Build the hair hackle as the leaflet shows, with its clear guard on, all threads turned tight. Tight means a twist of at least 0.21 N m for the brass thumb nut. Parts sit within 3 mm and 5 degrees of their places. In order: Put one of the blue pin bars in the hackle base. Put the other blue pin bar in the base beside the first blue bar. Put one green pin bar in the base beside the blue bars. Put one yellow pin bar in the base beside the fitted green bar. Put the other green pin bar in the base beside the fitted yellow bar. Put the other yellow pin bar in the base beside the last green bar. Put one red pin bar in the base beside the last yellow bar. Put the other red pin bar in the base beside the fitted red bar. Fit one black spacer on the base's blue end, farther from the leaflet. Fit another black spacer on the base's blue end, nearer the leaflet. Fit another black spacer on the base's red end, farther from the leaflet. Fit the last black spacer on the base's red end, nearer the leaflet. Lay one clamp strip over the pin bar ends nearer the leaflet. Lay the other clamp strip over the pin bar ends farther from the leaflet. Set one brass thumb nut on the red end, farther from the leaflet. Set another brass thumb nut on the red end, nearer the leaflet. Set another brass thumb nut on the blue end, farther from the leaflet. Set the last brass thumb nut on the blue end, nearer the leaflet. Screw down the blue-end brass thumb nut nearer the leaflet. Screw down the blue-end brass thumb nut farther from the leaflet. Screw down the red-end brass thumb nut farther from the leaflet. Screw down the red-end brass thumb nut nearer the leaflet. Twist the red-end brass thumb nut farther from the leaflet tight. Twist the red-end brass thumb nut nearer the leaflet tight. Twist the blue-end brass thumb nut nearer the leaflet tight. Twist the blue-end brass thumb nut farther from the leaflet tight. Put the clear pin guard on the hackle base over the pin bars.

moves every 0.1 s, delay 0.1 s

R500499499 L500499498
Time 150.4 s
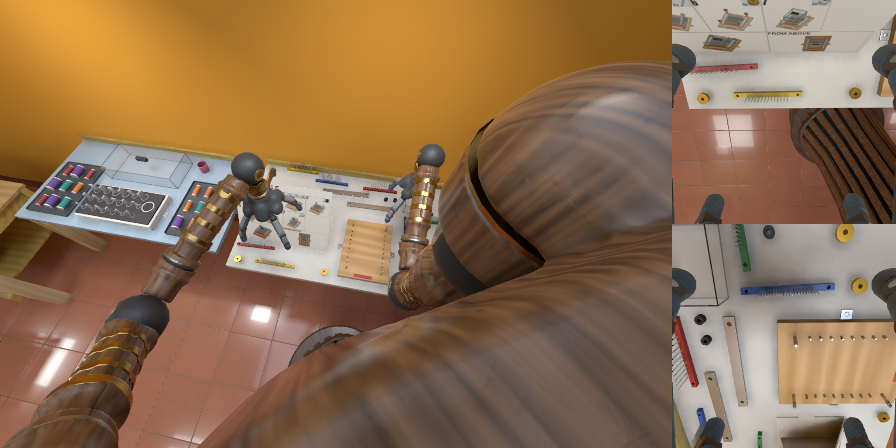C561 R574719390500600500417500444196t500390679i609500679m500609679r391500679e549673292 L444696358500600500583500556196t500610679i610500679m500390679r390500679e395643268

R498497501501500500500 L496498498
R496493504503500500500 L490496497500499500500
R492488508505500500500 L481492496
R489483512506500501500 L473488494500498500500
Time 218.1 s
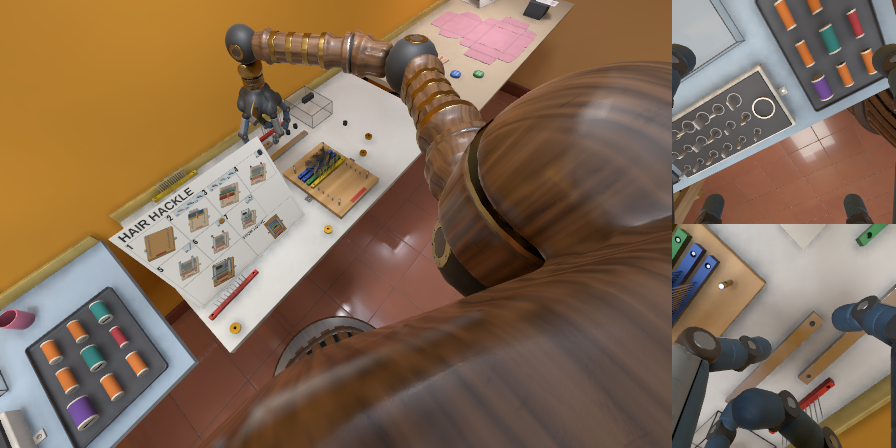C561 R441655419501600499427501568000t500470679i570500679m500474614r430500679e541577387 L319608224500600500544500590196t500610679i610500679m500390679r390500679e363558131

R469499462e474502498
R469500461500501501500e474503497
R469500462e472503496
R469499461500501500500e470502495
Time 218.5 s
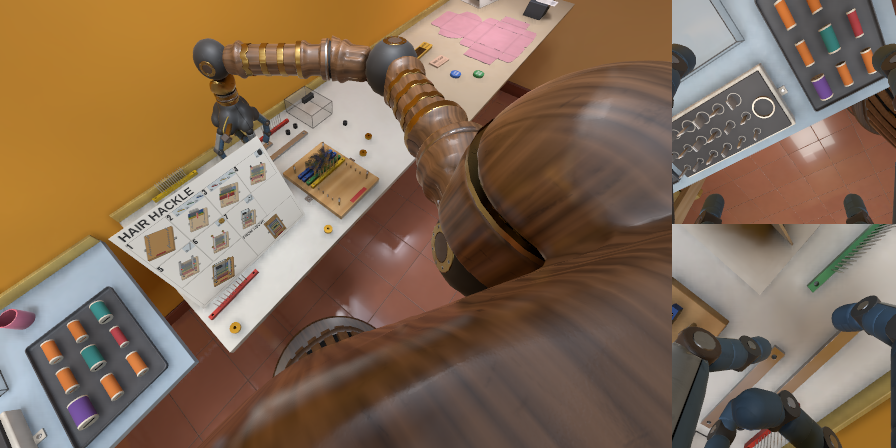C561 R426655403500600499427501569000t500470679i570500679m500474614r430500679e531578386 L319607224500600500544500590196t500610679i610500679m500390679r390500679e363558131

R469499461e468501494
R469499462
R469500462500500501500
R472509465500501501500
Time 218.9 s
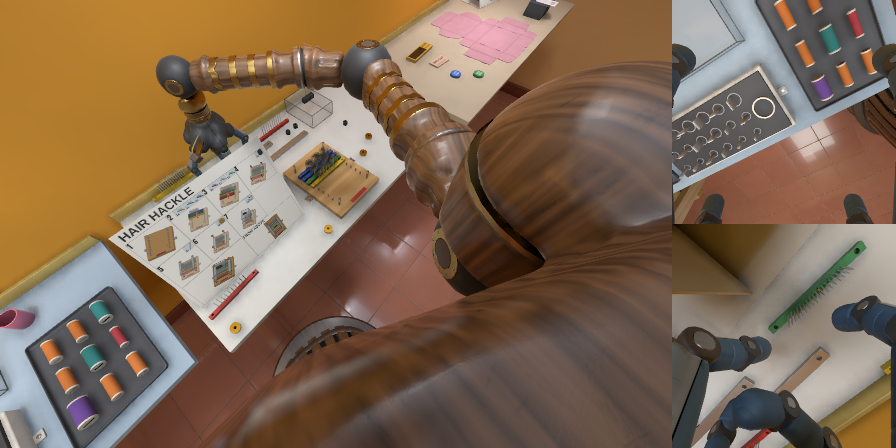C561 R412655386501600500428501569000t500470679i570500679m500474614r430500679e518578384 L319607224500600500544500590196t500610679i610500679m500390679r390500679e363558131

R477518470e474509490
R487526482
R496528494
R501523500
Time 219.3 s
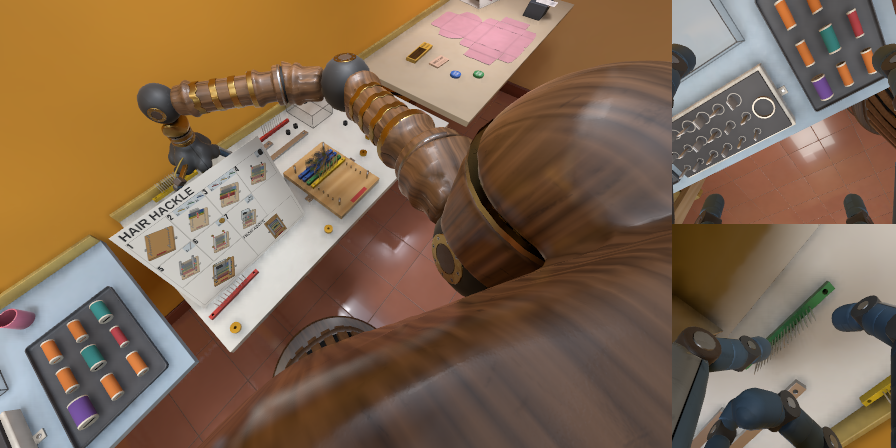C561 R403664375501600500429501570000t500470679i570500679m500474614r430500679e507583380 L319607224500600500544500590196t500610679i610500679m500390679r390500679e363558132

R503514500
R502506500
hold
hold
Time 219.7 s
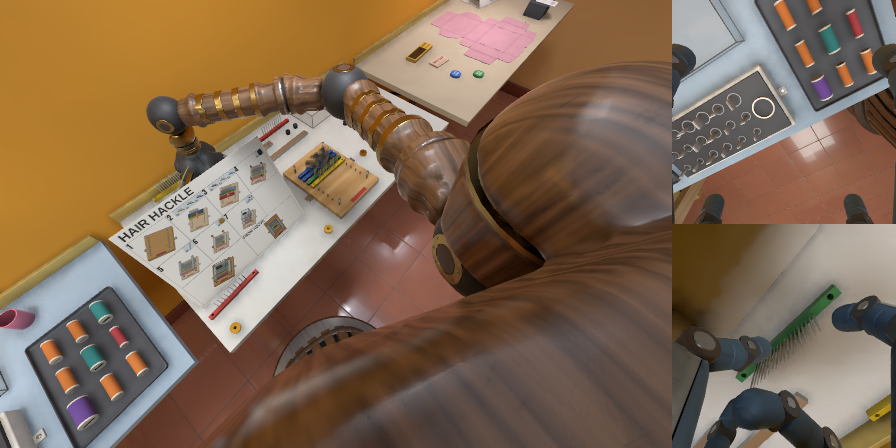C561 R403670375500600500428500570000t500470679i570500679m500474614r430500679e507587379 L319607224500600500544500590196t500610679i610500679m500390679r390500679e363558131

hold
R502504501
R503510501
R503514500e498507497
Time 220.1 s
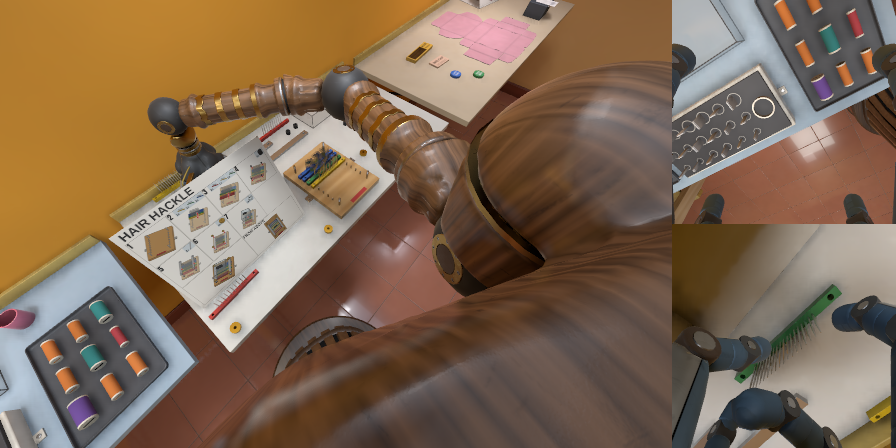C561 R403671375500600500428500570000t500470679i570500679m500474614r430500679e507588379 L319607224500600500544500590196t500610679i610500679m500390679r390500679e363558131

R502516500e497505497
R502513499
R502508499
R502503500
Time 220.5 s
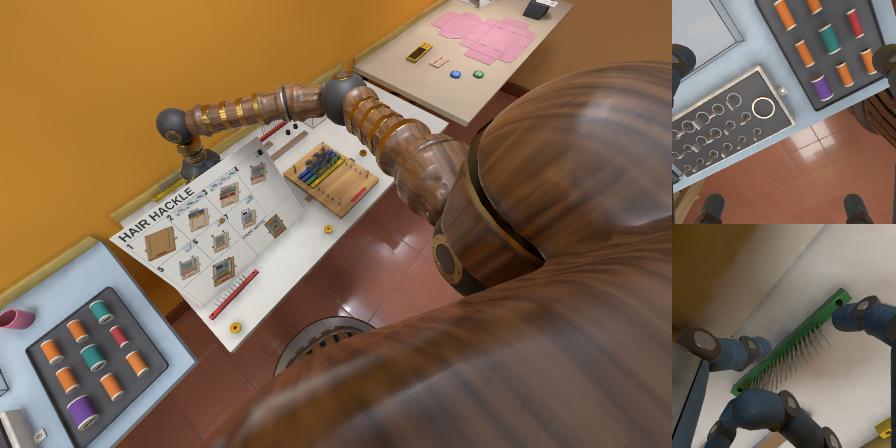C561 R403678375500600500428500570000t500470679i570500679m500474614r430500679e507591378 L319608224500600500544500590196t500610679i610500679m500390679r390500679e363558131

hold
hold
Ri489500501r512500501
hold
Ri489500501r512500501
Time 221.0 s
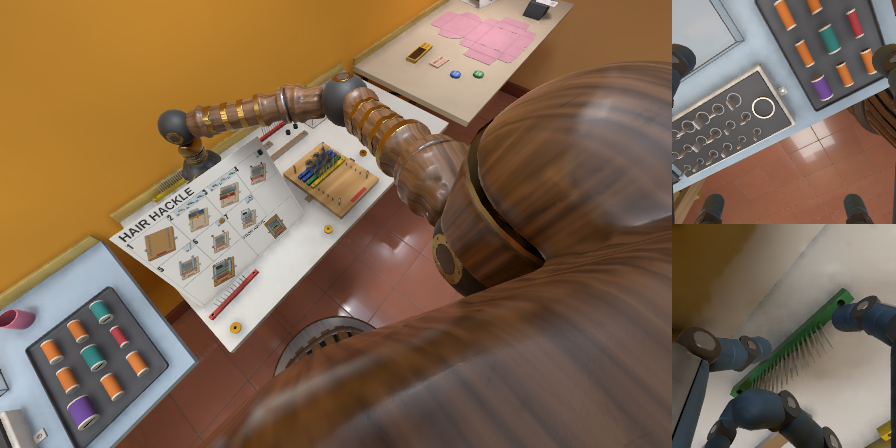C561 R403679375500600500428500570000t500470679i568500679m500474614r432500679e507591378 L319608224500600500544500590196t500610679i610500679m500390679r390500679e363558131

Ri489500500r512500500
Ri488500500r513500499
Ri488500499r513500498
hold
hold
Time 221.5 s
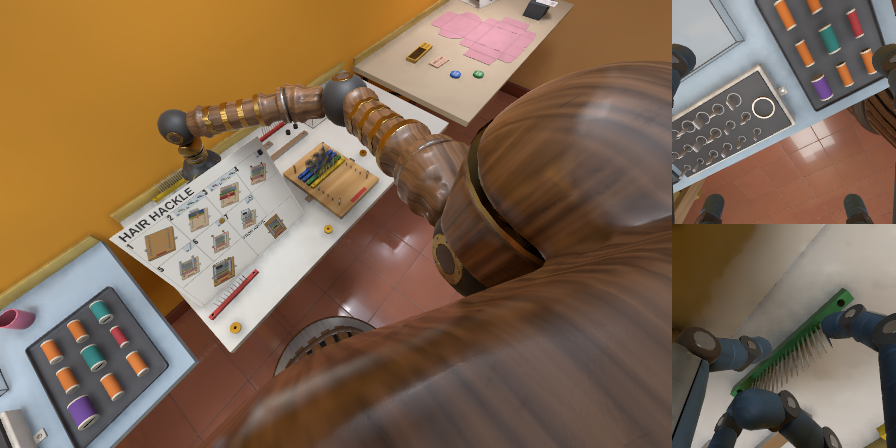C561 R403679375500600500428500570000t500470678i559500681m500474614r442500681e507591378 L319608224500600500544500590196t500610679i610500679m500390679r390500679e363558131

hold
R501496500
R501492499
R501487499
R501482500
R501478500
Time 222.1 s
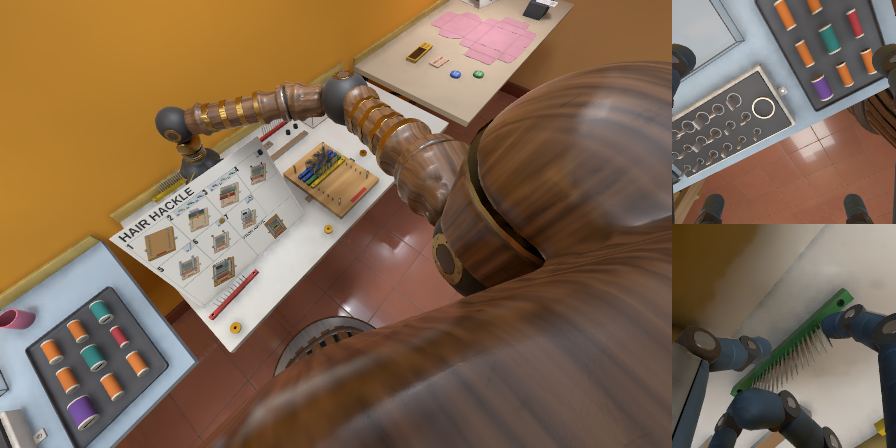C561 R403676375500600500428500570000t500470678i559500681m500474614r442500681e507590378 L319608224500600500544500590196t500610679i610500679m500390679r390500679e363558131

R501478500
R502484500
R501489499e498492501
hold
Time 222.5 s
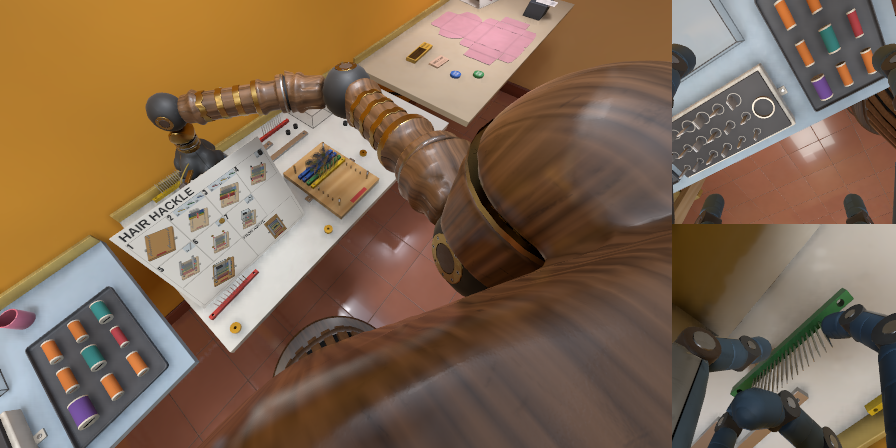C561 R403667376500600500429500570000t500470678i559500681m500474614r442500681e508587379 L319608224500600500544500590196t500610679i610500679m500390679r390500679e363558131

hold
hold
hold
R502492500
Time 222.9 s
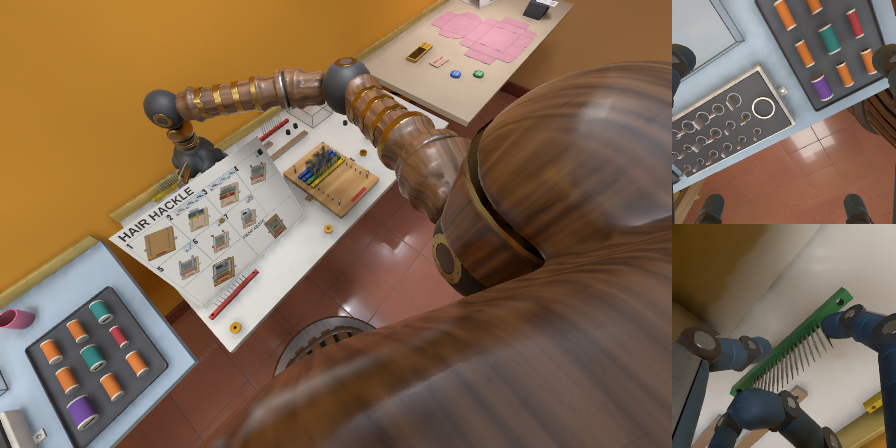C561 R403666375500600500428500570000t500470678i559500681m500474614r442500681e508585380 L319607224500600500544500590196t500610679i610500679m500390679r390500679e363558131

R502483500
R503473501
R506466504
R514464515e509481506
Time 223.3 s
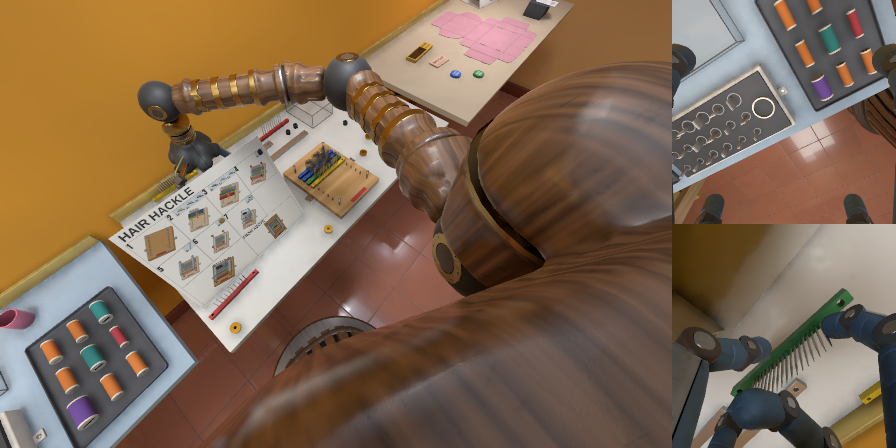C561 R404659376500600500428500570000t500470678i559500681m500474614r442500681e508582380 L319607224500600500544500590196t500610679i610500679m500390679r390500679e363558131

R523468525e517481508
R530480533500499500500e526487509
R534492538e527495508
R535497540e527500506
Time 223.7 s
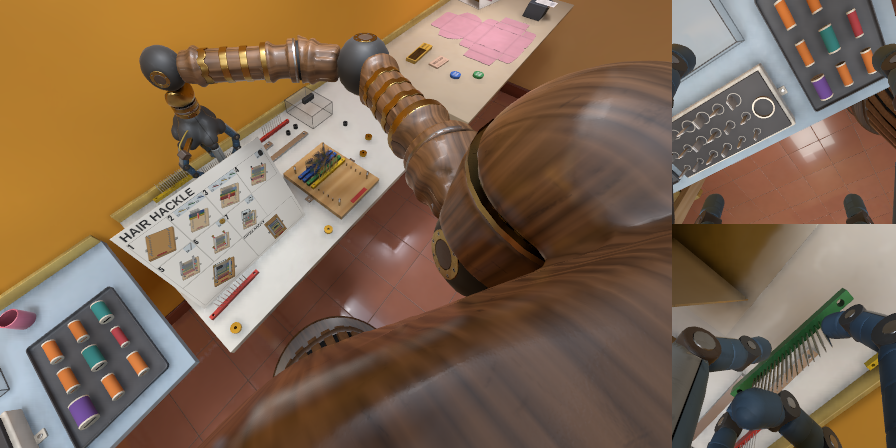C561 R412647386500600500428500569000t500470678i559500681m500474614r442500681e518575384 L319608224500600500544500590196t500610679i610500679m500390679r390500679e363558131

R534498540500499500500e526498505
R535499539
R536499538
R537499536e525499502
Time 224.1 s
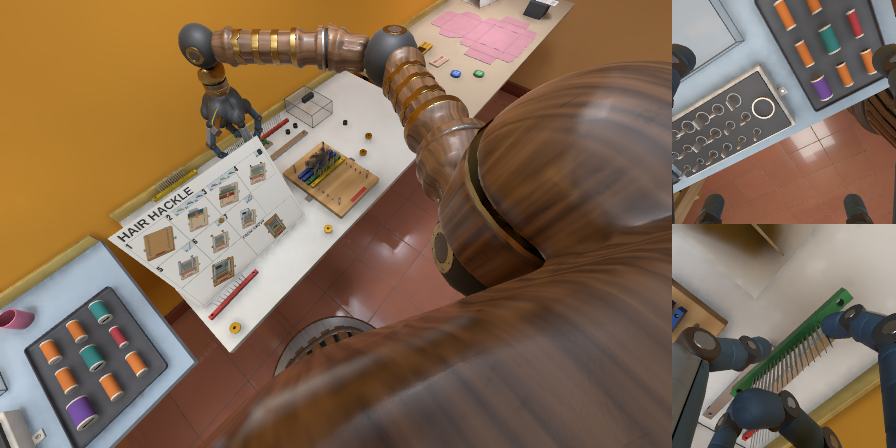C561 R427646403500600500427500568000t500470678i559500681m500474614r442500681e531573387 L319607224500600500544500590196t500610679i610500679m500390679r390500679e363558131

R540499533500499500500e525498502
R545499527e531499501
R548500520e535501500
R551499509500499499500e542501497
